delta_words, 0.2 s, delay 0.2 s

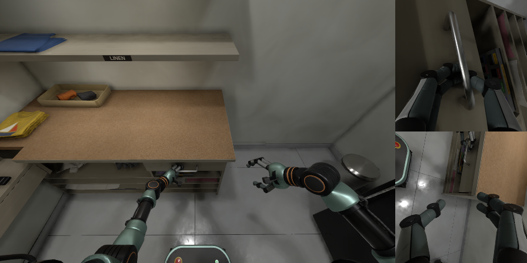R 232 574 279, -44 79 43, -21 -56 80, 59, tips 0 -39 145, 12 37 146, -12 38 146. L -101 815 434, 46 48 75, -26 88 -41, 0, tips 0 3 143, 12 -3 142, -12 1 143. Base. Head 0 48. Camera 1465, 0 74 67, 100 0 0

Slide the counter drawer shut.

R near 1 tipaway 0 open 1t500500500i500500500m500500500 L away 8 tipaway 0 open 1t500480488i500507496m500510494 B500500500
